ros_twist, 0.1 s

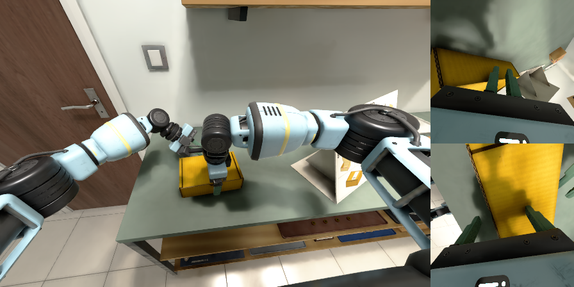R 480 -40 70, 11 2 -99, 99 5 11, 96. L 613 -6 64, -11 -71 -70, 51 -64 57, 16. Base. Head -7 42. Camera 194 -10 485, 74 -9 -67, -12 -99 0

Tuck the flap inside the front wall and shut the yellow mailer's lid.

right_twist: {linear: {x: 0.000, y: -0.001, z: 0.110}, angular: {x: 0.01, y: 0.08, z: 0.01}}
right_gripper: {position: 0.095}
left_twist: {linear: {x: 0.000, y: 0.000, z: 0.000}, angular: {x: 0.00, y: 0.00, z: 0.00}}
left_gripper: {position: 0.016}
cmd_vel: {linear: {x: 0.000, y: 0.000}, angular: {z: 0.00}}
head: {pan: 0.00, tilt: 0.00}
